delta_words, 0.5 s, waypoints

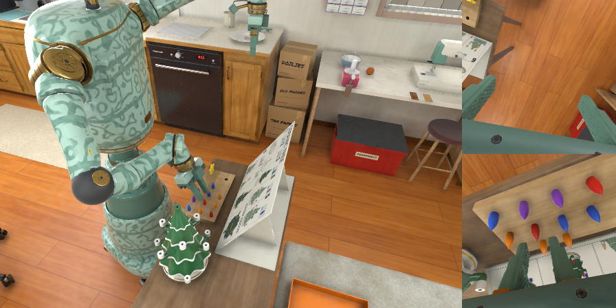R -84 758 668, 40 90 -17, 41 -2 91, 27. L 96 395 1090, 0 100 0, 15 0 99, 110. Base. Camera 824, 1 65 76, 100 -2 0

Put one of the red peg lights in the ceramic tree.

R right 6 down 34 near 6 tipaway 0 L right 0 B500500500
